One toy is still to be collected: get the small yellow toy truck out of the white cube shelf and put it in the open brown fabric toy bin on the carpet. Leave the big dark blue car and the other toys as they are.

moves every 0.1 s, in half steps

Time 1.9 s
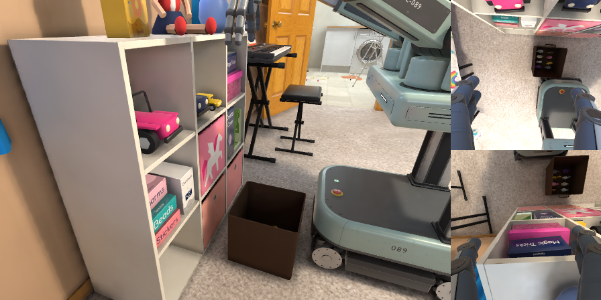C526 R531501553500600500464500407126t500425646i512574647m488574647e552450546 L510506413500600500536500593126t500575645i512426647m488426647e532455415

R500498500 L500498500
Lt500492504i500504502m500504502
Lt500462511i500514506m500514506
Lt500430507i500537510m500537510
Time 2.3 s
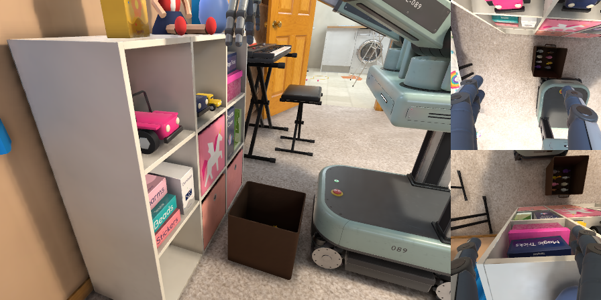C526 R531501553500600500464500407126t500425646i512574647m488574647e552450546 L510506413500600500536500593102t500553654i512434650m488434650e532455415

Lt500409489i500557507m500557507
Lt500422476i500544504m500544504
hold
Lt500481487i500510499m500510499
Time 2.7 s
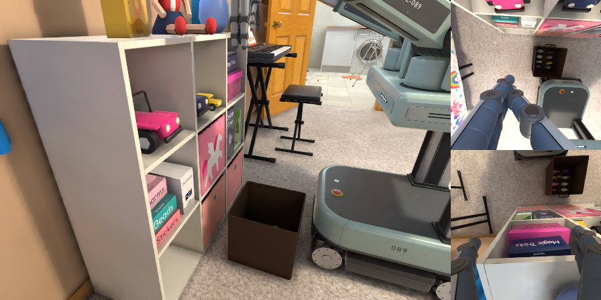C526 R531501553500600500464500407126t500425646i512574647m488574647e552450546 L510506413500600500536500593000t500478643i512475658m488475658e532455415

Lt500485490i500510499m500510499
Lt500484489i500514498m500514498
Lt500505502
Lt500505502
Lt500508504
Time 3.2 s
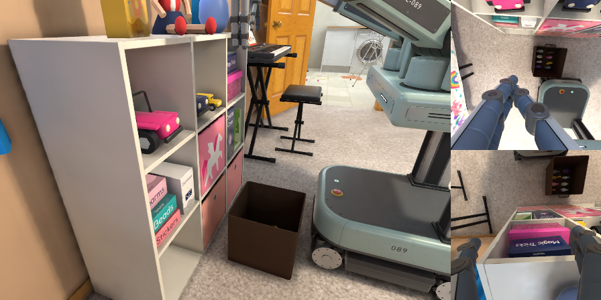C526 R531501553500600500464500407126t500425646i512574647m488574647e552450546 L510506413500600500536500593000t500484646i512481657m488481657e532455415

Lt500510504
Lt500510504
Lt500511504
Lt500511504
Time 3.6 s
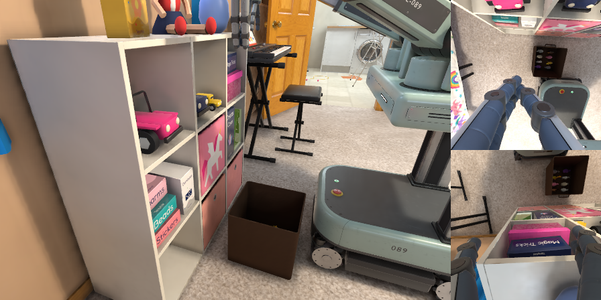C526 R531501553500600500464500407126t500425646i512574647m488574647e552450546 L510506413500600500536500593000t500492649i512486656m488486656e532455415

Lt500511503
Lt500511503
Lt500511502
Lt500511502
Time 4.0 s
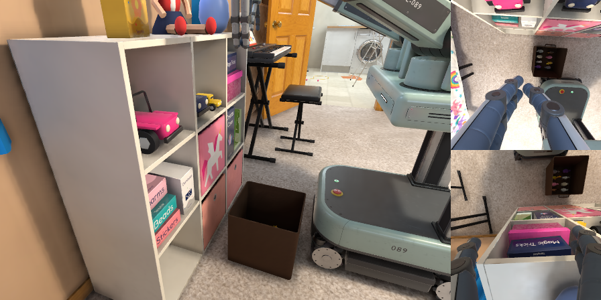C526 R531501553500600500464500407126t500425646i512574647m488574647e552450546 L510506413500600500536500593000t500506653i512488656m488488656e532455415

Lt500511501
Lt500511501
Lt500508499
Lt500508499
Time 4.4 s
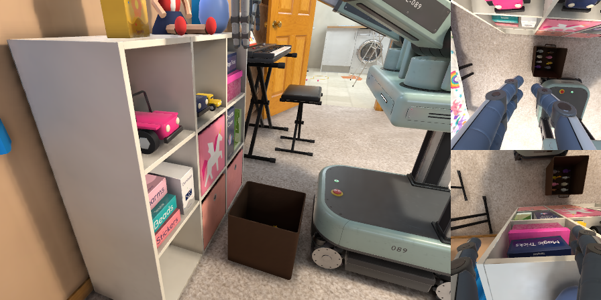C526 R531501553500600500464500407126t500425646i512574647m488574647e552450546 L510506413500600500536500593011t500517653i512488656m488488656e532455415

Lt500509499
Lt500511499
L502496501t500511499
Lt500511499
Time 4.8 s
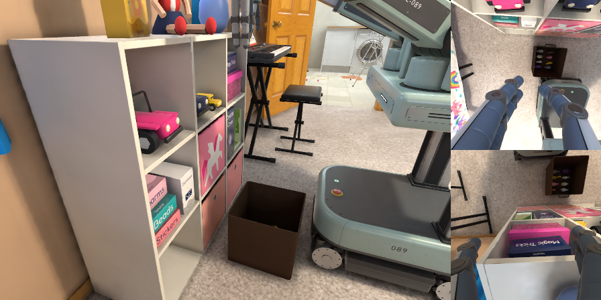C526 R531501553500600500464500407126t500425646i512574647m488574647e552450546 L510506413500600500536500593023t500528652i512488656m488488656e532455415

Lt500510498
L500498500t500510498
Lt500510498
Lt500510497
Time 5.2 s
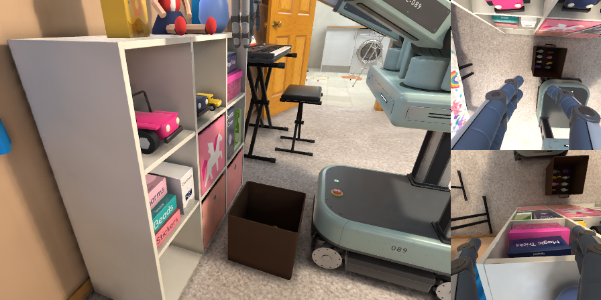C526 R531501553500600500464500407126t500425646i512574647m488574647e552450546 L510506413500600500536500593037t500542649i512488656m488488656e532455415

R504498499 L501500504500504500500t500510497
R514500490 L500510518503516503500t500509497
R526500481 L498522535503532505500t500503497
R534498473 L500534558507550511500t500499498
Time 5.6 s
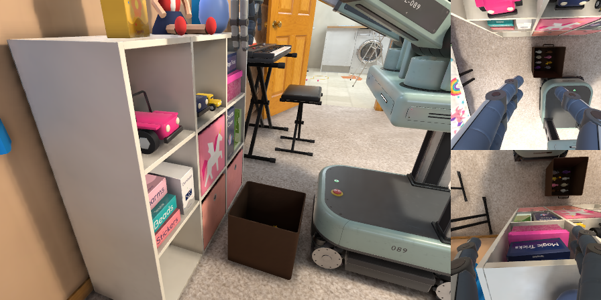C526 R532501552500600500464500407126t500425646i512574647m488574647e554450545 L510507415499600501543500590046t500551646i512488656m488488656e533456416

R534498473 L498544575508566515500t500499499
R524498482 L499552589506580517500
L497556597505590521500
L498558601504594524500
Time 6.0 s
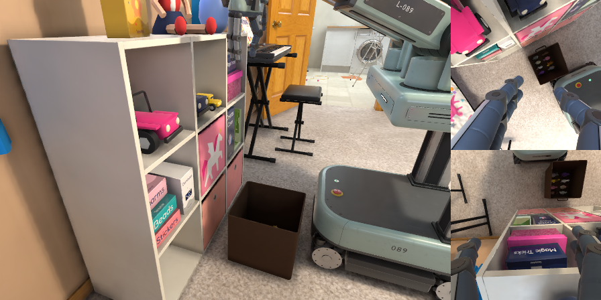C526 R537501548500600500464500407126t500425646i512574647m488574647e559450541 L509517432490599508581504558044t500550645i512488656m488488656e537464425

L498558601504596526500
L498558599501596529500
L498556599499596529500
L497554597496594532500
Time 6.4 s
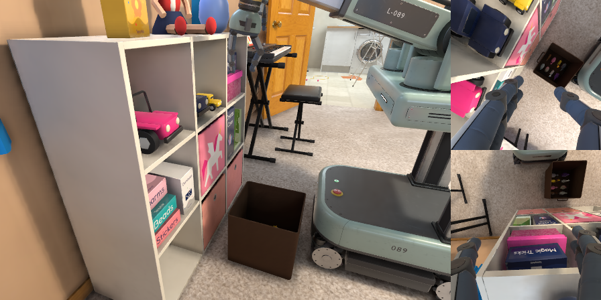C526 R537501548500600500464500407126t500425646i512574647m488574647e559450541 L508526447482597515598516513044t500550645i512488656m488488656e543474435

R500498500 L495554596494592534500
L494554592493592537500
L494552590491592537500
L493550588487590538500
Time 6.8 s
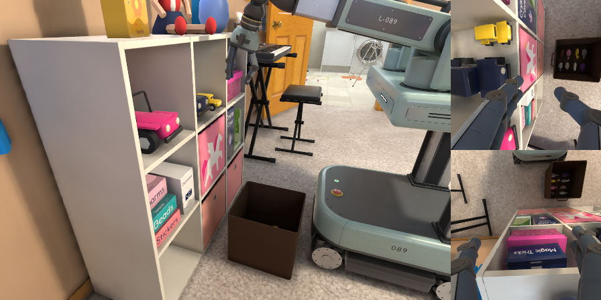C526 R537501548500600500464500407126t500425646i512574647m488574647e559450541 L507535463473593523585535460044t500550645i512488656m488488656e547484444

L492548584485588541500
L492546582482588544500
L491544579481588546500
L488544577479586547500
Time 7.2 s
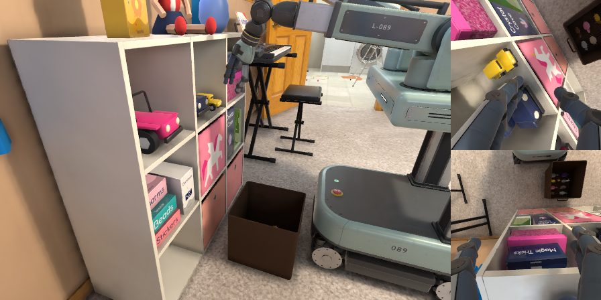C526 R537501548500600500464500407126t500425646i512574647m488574647e559450541 L504545479463588531536545418044t500550645i512488656m488488656e550493452

L484542576477584547500
L480542579475582549500
L478540576475580549500
L478534567476570545500
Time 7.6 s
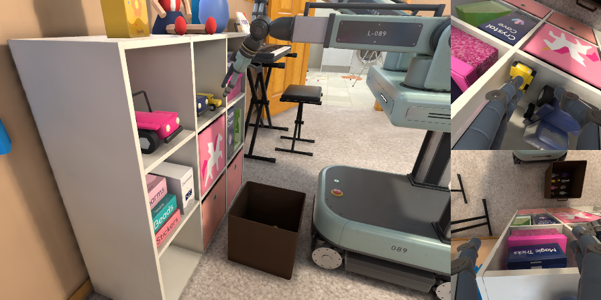C526 R537501548500600500464500407126t500425646i512574647m488574647e559450541 L501551491457582538488536408044t500550645i512488656m488488656e551502459

L475526556479558540500
L478518543485544531500
L481512530489530523500
L488506517493518514500
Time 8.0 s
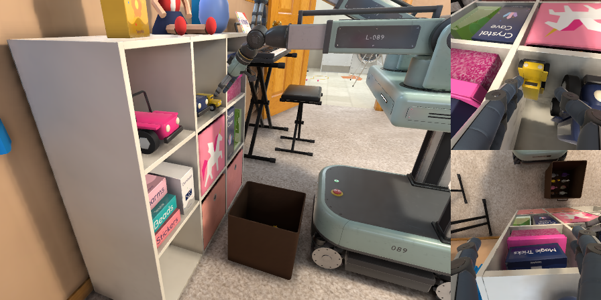C526 R537501548500600500464500407126t500425646i512574647m488574647e559450541 L497555500453577543454520413044t500550645i512488656m488488656e549507464

hold
hold
hold
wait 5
L492500508
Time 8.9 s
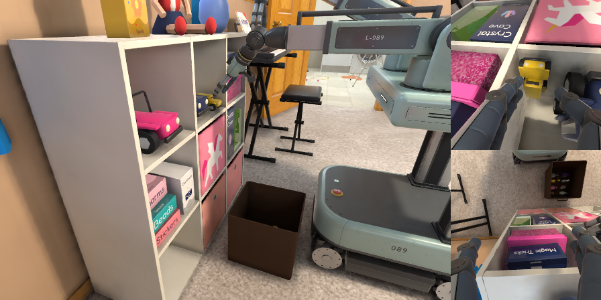C526 R537501548500600500464500407126t500425646i512574647m488574647e559450541 L496555500452576543452518414044t500550645i512488656m488488656e549508464

R500496500 L483500516501502498500
L471502526
L464504530
L456506531502502500500
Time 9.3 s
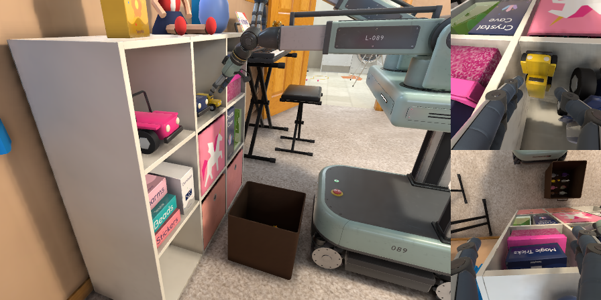C526 R537501548500600500464500407126t500425646i512574647m488574647e558450541 L492556504453577544451519415044t500550645i512488656m488488656e544508467

L452512530
L454520524
L463530517
L476532510
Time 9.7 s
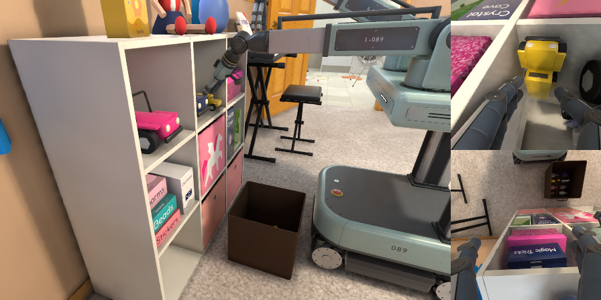C526 R537501548500600500464500407126t500425646i512574647m488574647e558450541 L484560508454577545451520415044t500550645i512489656m488489656e536511471

L485532506
L493526504
L496520501
L498510500
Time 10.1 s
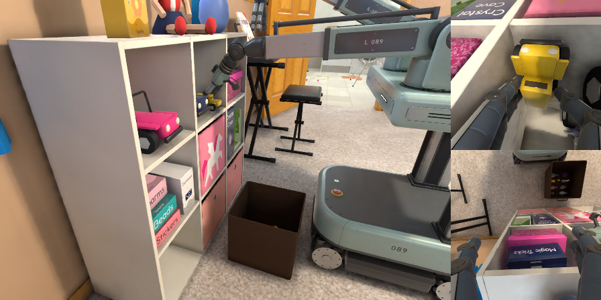C526 R537501548500600500464500407126t500425646i512574647m488574647e558450541 L483565509454576545451520415044t500550645i512489656m488489656e534515472

L500504500
hold
hold
Lt500489500
Lt500487500
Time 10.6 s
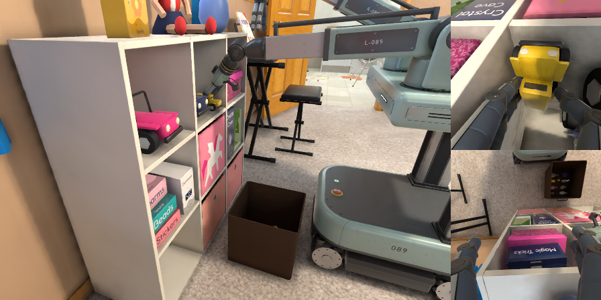C526 R537501548500600500464500407126t500425646i512574647m488574647e558450541 L482565509454576545451520415044t500550645i512489656m488489656e534516472

Lt500488500
Lt500489500
Lt500488499
Li500502500m500502500
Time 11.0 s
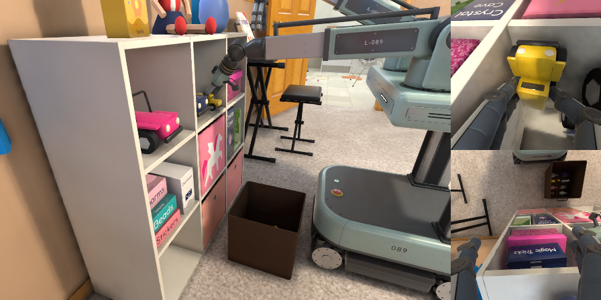C526 R537501548500600500464500407126t500425646i512574647m488574647e558450541 L482565509454576545451520415036t500540646i512487656m488487656e534516472

Li500503500
Lm500506499
Li500504499
hold
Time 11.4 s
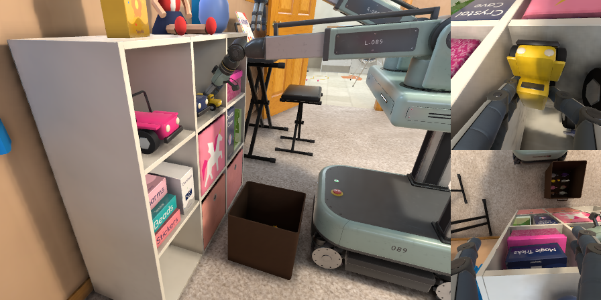C526 R537501548500600500464500407126t500425646i512574647m488574647e558450541 L482565509453577545451519415035t500539646i512486657m488487656e534516472

hold
hold
L505490497
L512480491
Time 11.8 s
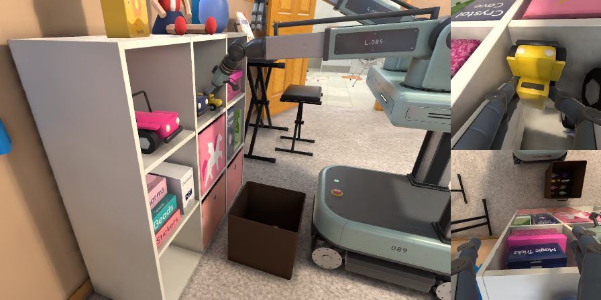C526 R537501548500600500464500407126t500425646i512574647m488574647e558450541 L483565508454577545451520415035t500538646i512486656m488487656e534516472

L528468479
L547462466
L573468455500496500500i500505499
L594476448500490500500
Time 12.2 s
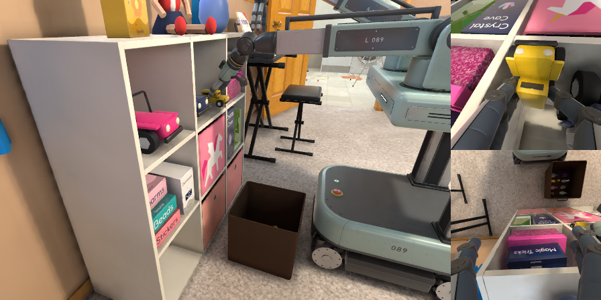C526 R537501548500600500464500407126t500425646i512574647m488574647e558450541 L489560504453576545451520415035t500538646i512485656m488486656e541512467

L600488446500476500500
L592496448500460498500
L576502456500450498500
L559504463500444498500
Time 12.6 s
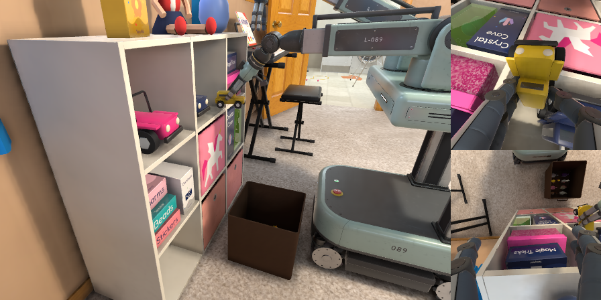C526 R537501548500600500464500407126t500425646i512574647m488574647e558450541 L507559494445577533472520406035t500538646i512485656m488486656e561511463

L548506470500444498500
L543506473499442496500
L539506474499442496500
L535506475501442498500
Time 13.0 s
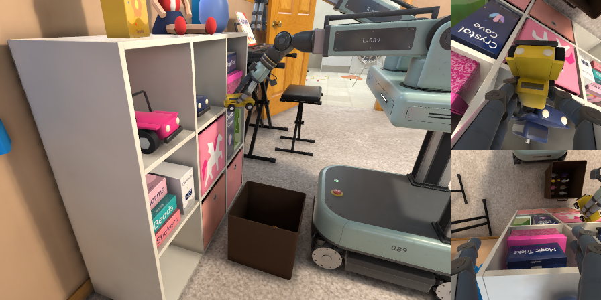C526 R537501548500600500464500407126t500425646i512574647m488574647e558450541 L513560490439578515501520402035t500538646i512485656m488486656e571511468

L533508475501442498500
L531508476501444498500
L529508476501444498500
L527510477501444498500
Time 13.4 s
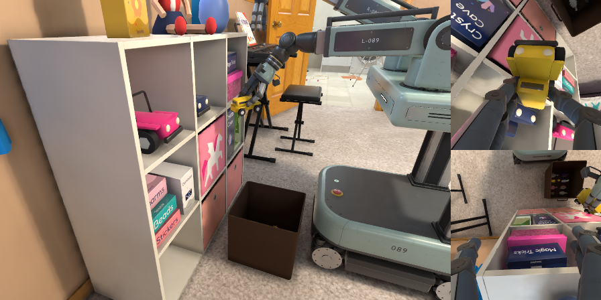C526 R537501548500600500464500407126t500425646i512574647m488574647e558450541 L519562484439579493537520409035t500538646i512485656m488486656e576512473

L527514477501442498500
L525516477501442498500
L525520475500442498500
L524524473500444500500
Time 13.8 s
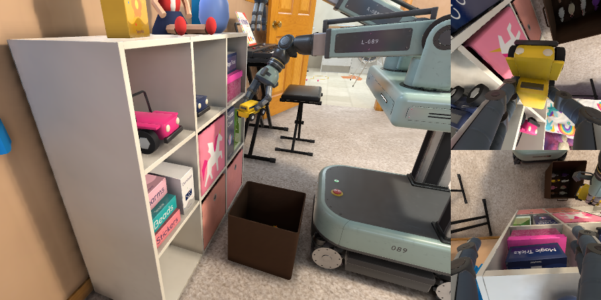C526 R537501548500600500464500407126t500425646i512574647m488574647e558450541 L523565480445579473565520427035t500538646i512485656m488486656e576514480

L524530471500444500500
L523532469502444500500
L521536470502442500500
L523542468501442498500
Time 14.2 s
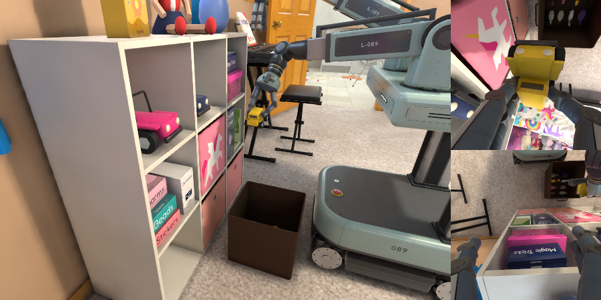C526 R537501548500600500464500407126t500425646i512574647m488574647e558450541 L527570475455580459583521449035t500538646i512485656m488486656e573518484

L520546466502442500500
L520550464502444500500
L519556462502444500500
L518562463500444500500
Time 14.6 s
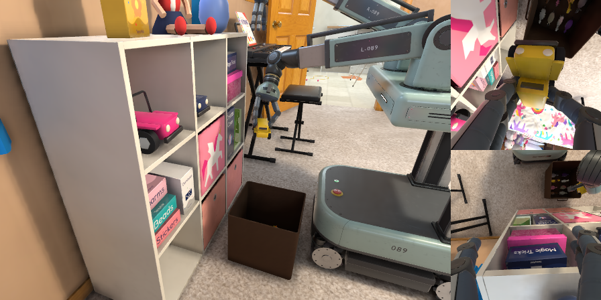C526 R537501548500600500464500407126t500425646i512574647m488574647e558450541 L531579469471580448596521480035t500538646i512485656m488486656e568525485

L517568461500444500500
L517572459500444500500
L516578457502444500500
L516584455502444500500
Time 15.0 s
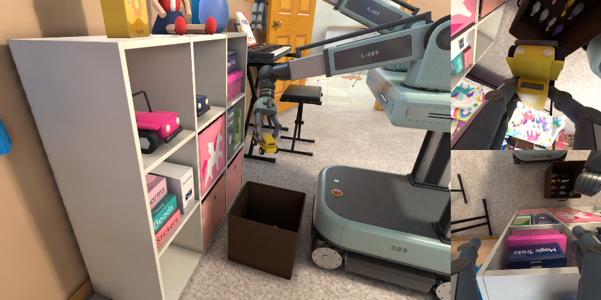C526 R537501548500600500464500407126t500425646i512574647m488574647e558450541 L535593461492581441596521516035t500538646i512485656m488486656e560535484

L515590453500444500500
L513594452500444500500
L513598452500444500500
L512600450500442500500
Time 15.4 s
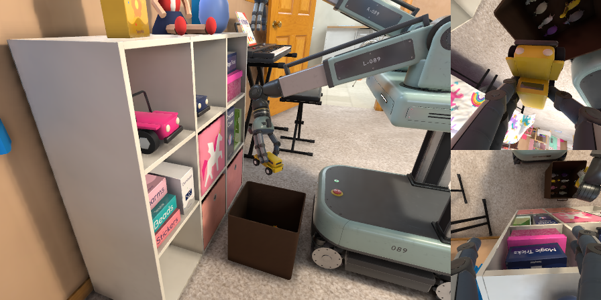C526 R537501548500600500464500407126t500425646i512574647m488574647e558450541 L538610452512580442586521547035t500538646i512485656m488486656e551549478

L514600449500442500500
L514600449502444500500
L514602447502444501500
L514604447503446503500
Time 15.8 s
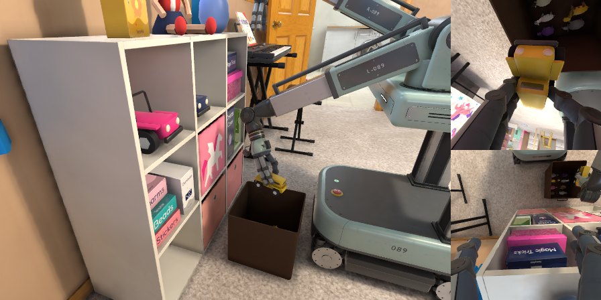C526 R537501548500600500464500407126t500425646i512574647m488574647e558450541 L541628444531581450565521573035t500538646i512485656m488486656e543564468

L513604452503454505500
L512600458504464509500
L509592471
L506580484504490507500
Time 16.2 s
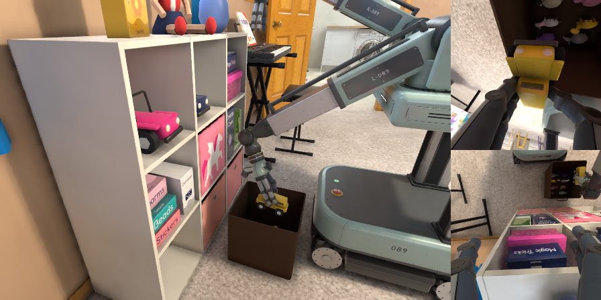C526 R537501548500600500464500407126t500425646i512574647m488574647e558450541 L543645437536583458548522585035t500538646i512485656m488486656e540579457

L503560495
L500540500
L500520500
hold
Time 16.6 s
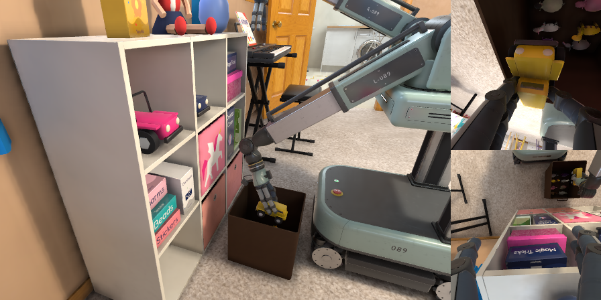C526 R537501548500600500464500407126t500425646i512574647m488574647e558450541 L543652437536584459547522585035t500538646i512485656m488486656e540586456

L500500500
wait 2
R502502500 L500500500
R502510500e500512500 L500508500e500510502
R500522500e500524500 L500520500e500522502
